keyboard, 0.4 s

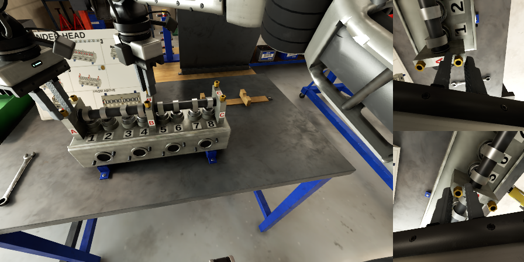R -127 229 376, 0 100 0, 74 0 -68, 21. L -300 229 284, 0 100 0, -23 0 -97, 21. Base. Head -9 46. Camera 432, 0 72 69, 100 0 0

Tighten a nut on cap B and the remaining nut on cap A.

R> q50 L> q50
